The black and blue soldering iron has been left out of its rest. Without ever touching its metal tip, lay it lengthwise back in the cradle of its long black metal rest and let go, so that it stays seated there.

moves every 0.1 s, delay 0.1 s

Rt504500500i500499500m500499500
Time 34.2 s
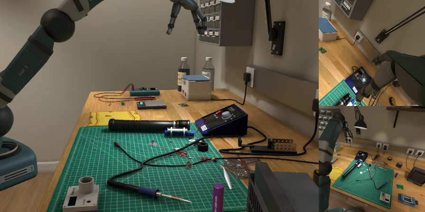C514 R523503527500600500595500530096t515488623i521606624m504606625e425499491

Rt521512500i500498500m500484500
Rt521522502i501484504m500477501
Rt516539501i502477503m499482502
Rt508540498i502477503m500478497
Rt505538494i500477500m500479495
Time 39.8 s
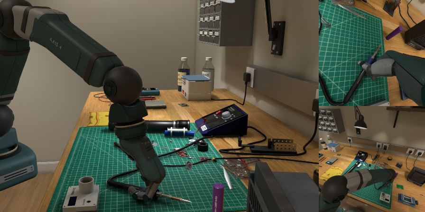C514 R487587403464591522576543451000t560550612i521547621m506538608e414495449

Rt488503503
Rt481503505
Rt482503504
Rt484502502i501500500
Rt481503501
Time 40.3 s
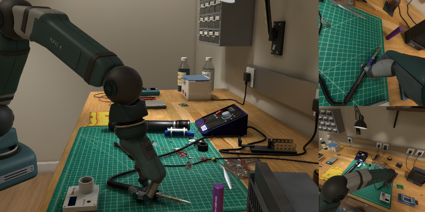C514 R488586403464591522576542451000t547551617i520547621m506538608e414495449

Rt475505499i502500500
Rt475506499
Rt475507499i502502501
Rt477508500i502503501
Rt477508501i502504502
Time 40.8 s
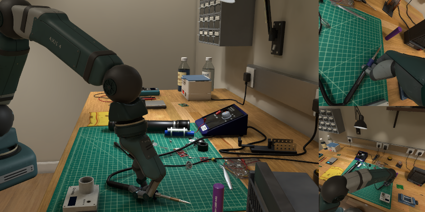C514 R488586402464591522576542451000t543550616i521546621m506538608e414495449

hold
hold
hold
R500499500500500500500
R501493500
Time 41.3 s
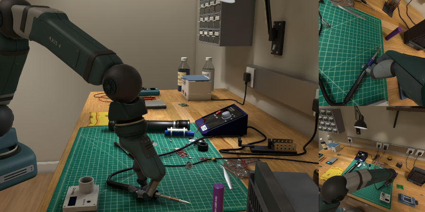C514 R487586402464591522576542451000t544552617i521547621m506538608e414495449

R502483501
R503473502
R508465504500499499500
R514460506499498498500
R522460510499498498500
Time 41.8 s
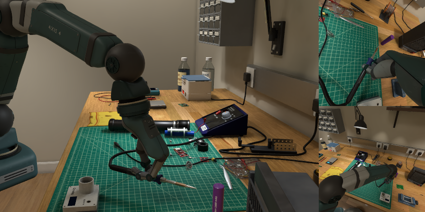C514 R489576403464591522577542451000t543554617i522552624m506538608e412494451

R529463514499497497500
R535470519499497496500
R539476522499496495500
R541483526499496495500
R542489528499496495500
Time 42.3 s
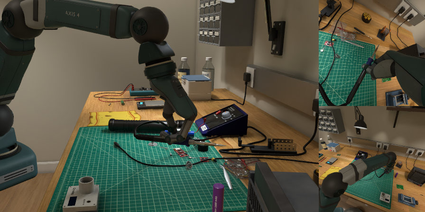C514 R504558410469593518582536455000t543554617i522553624m506538608e417495453

R541493531499496494500
R540496532499496494500
R539498534500496494500
R539500535500496495500
R537501536500496494500
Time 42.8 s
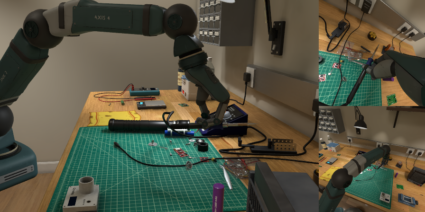C514 R525555425476596514588527461000t543553617i522553624m506538608e427502456

R536503537500497494500
R535504538501497494500
R535506539501497495500
R533509539501496495500
R532511538501496494500
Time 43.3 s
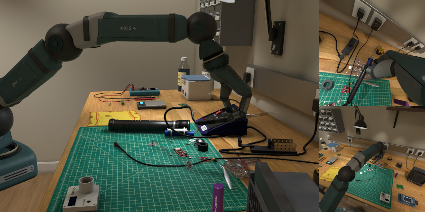C514 R546557445485598513593519467000t543553617i522553624m506538608e438510462

R530514536501497494500
R528516534501498495500
R523517528501498496500
R518516522501499497500
R512513514
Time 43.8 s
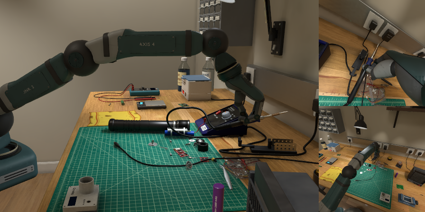C514 R560565462492599514595512473000t543553617i522553624m506538608e447521467

R508509509501500498500
R504505504
R501501501500500499500
hold
hold
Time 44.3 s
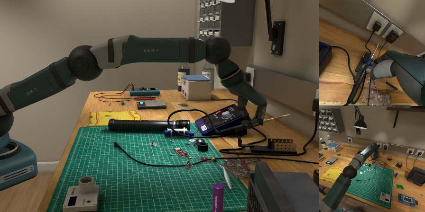C514 R563569465493599515596510473000t543553617i522553624m506538608e450524469

R500499500
R500500500
R502504501499499501500
R503508502499498501500
R503514502499498501500
R502518502
R501519501
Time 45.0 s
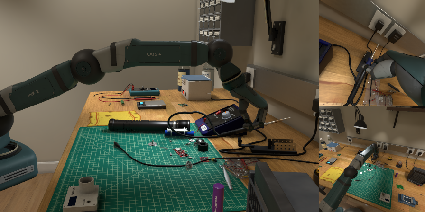C514 R564571465492599514596511475000t543553617i522553624m506538608e451527469

R500518500
R500513500
R500510500501501500500
R501509500501502501500
R501508498
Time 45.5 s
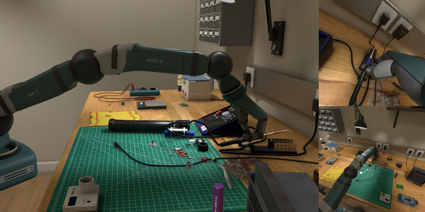C514 R564579466492599514596511475000t543553617i522554624m506538608e451527469

R501506497499499501500
R501505495497496500500
R501505494496495501500
R501505492496495501500
R501505492496495501500
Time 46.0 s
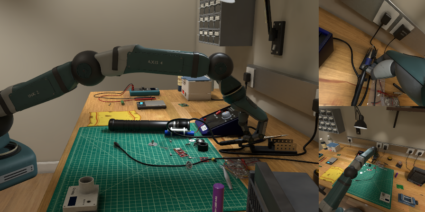C514 R564580465491599511597511478000t543552618i522553624m506538608e452529469

R500505492496494501500t491501499i498489495
R500505492496494501500t494500499i498484492
R501504491496495500500t496498499i498481490
R501500492496495500500t498499499i499483490
R500500493496495500500t499502499i499493495
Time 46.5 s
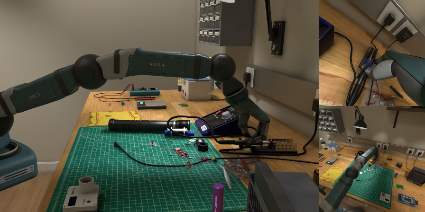C514 R565581462490599504599510486000t543549616i520541618m506538608e453530468

R501501494496494500500t500503500i500507504
R501500495496494500500t500508500i499517509
R501501496t497512497i500520510
Rt495513497i501514506
Rt494506500i504509503
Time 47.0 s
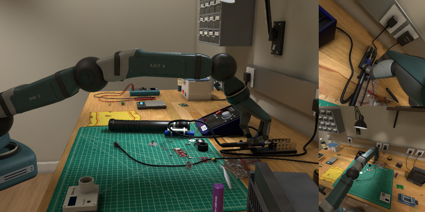C514 R565580460490599497599510495000t543556615i519548621m506538608e454532468

Rt494497504i504503501
R500501500t494485508i502497499
R500501500t494475509i500492497
Rt494474508i498488495
Rt494476505i498489495
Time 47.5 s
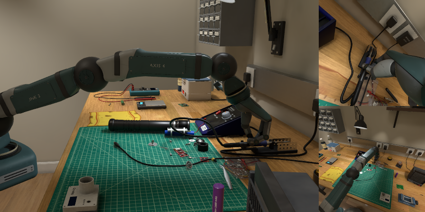C514 R565580460490599498599510495000t544555617i522550622m506538608e454532467

hold
hold
Rt500493501i500516507
R500501501t501496501
Rt502496500i499518508
